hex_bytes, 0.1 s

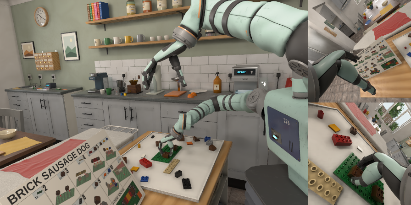R 35 504 1026, -1 100 -1, -89 0 46, 26, tips 13 19 104, 20 58 106, 5 58 105. L 26 85 590, 0 100 0, 100 0 -3, 81, tips 13 10 103, 18 -89 104, 3 -90 105. Base. Camera 1385, -1 22 98, 100 6 0

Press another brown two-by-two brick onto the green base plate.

8088057CF800800800DB67F279581980D83D8118018328087FF7FC802800800800000800800800800800800800800800800800800
